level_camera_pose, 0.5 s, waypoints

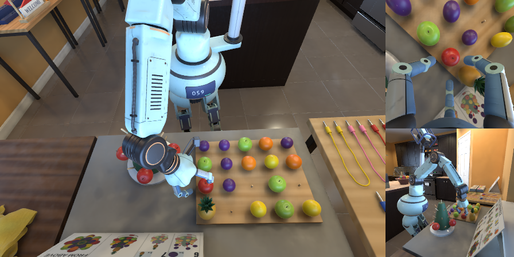R -27 569 225, 40 91 7, 31 -7 -95, 63, tips 0 -39 146, 34 20 147, -34 19 146. Base. Camera 1426, -6 80 60, 100 7 0
R493642306540591507531493405063t500500500i500500500m500500500 B500500500

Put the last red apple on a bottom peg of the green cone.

R499655307540591506531493405063
